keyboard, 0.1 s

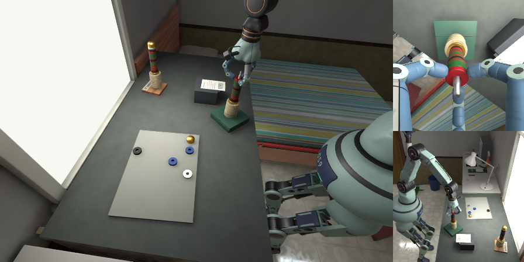R 176 371 603, -3 100 2, -11 -2 99, 30, tips 0 -25 132, 19 10 132, -20 11 132. Base. Camera 573, 4 74 67, 100 -5 0

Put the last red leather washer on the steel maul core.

> a2 r7 w1 z11 index 1 1 0 middle -1 0 0
